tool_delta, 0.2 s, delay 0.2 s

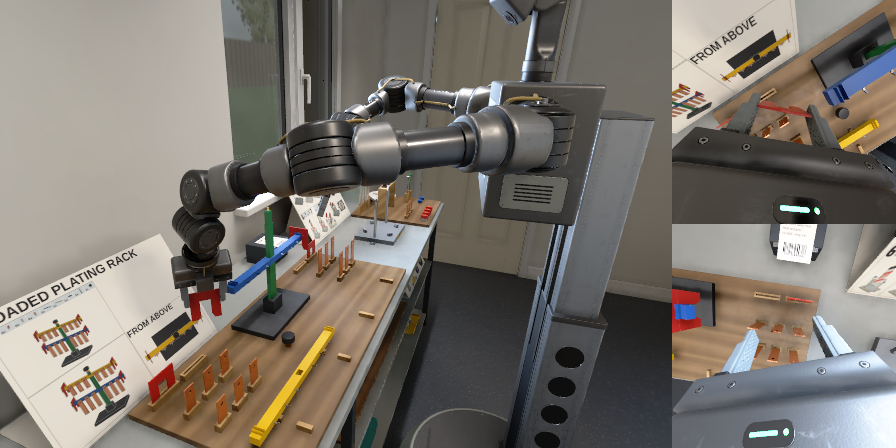R -45 427 1270, -30 95 3, 2 -2 100, 76. L -281 459 747, -16 92 35, 92 1 40, 63. Base. Camera 654, 0 36 93, 100 -1 0

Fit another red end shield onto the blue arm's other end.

R500500500 L518521469485500536490 B500500500
